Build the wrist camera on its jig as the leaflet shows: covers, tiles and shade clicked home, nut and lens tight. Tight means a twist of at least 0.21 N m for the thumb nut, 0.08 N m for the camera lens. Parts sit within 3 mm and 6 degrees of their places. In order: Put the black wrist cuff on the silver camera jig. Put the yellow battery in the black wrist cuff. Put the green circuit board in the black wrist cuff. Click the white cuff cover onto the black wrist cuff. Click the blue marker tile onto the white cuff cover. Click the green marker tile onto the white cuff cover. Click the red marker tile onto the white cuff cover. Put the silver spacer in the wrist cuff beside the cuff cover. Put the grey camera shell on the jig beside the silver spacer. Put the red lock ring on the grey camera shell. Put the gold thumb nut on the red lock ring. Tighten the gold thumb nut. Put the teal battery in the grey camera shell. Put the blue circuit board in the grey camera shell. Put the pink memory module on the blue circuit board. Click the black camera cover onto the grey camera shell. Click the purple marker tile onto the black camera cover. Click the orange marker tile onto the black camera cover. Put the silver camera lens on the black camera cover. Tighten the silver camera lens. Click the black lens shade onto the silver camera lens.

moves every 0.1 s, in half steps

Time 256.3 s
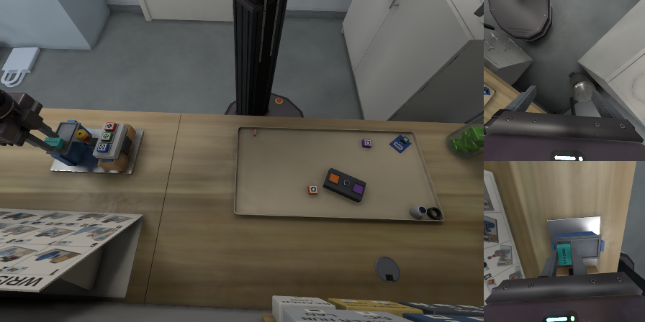C565 R376627324500600500503500600025e429521367 L680598423500600500579500561110e655495485

R500508503500502500500
R500508503
R500506503
R500504503
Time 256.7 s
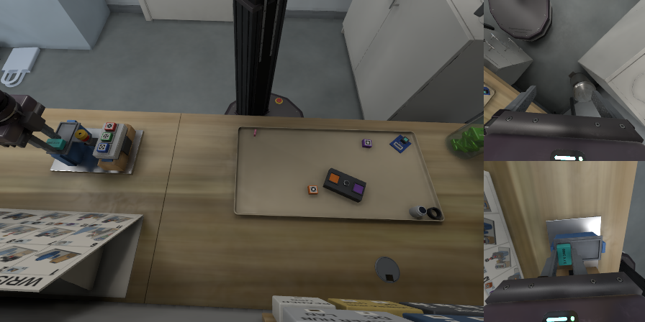C565 R376629324500600501504499600025e429522366 L680598423500600500579500561110e655495485

R501502501
R501502501
R500504503
R500504503
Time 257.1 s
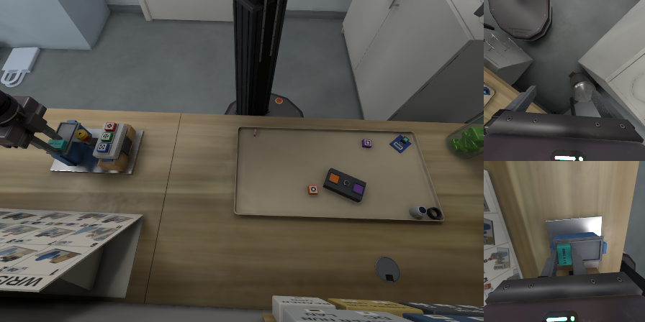C565 R376630324500600501504499600025e430523366 L680598423500600500579500561110e655495485

R500504503
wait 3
R500500503500500500515
R500500503500500500508
hold
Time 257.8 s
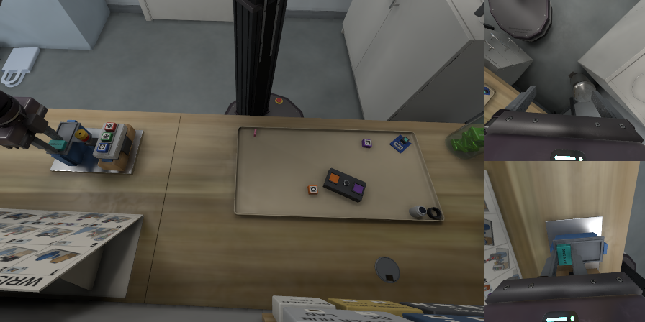C565 R376631324500600501504499600025e430523366 L680598423500600500579500561110e655495485

hold
hold
hold
R500490503
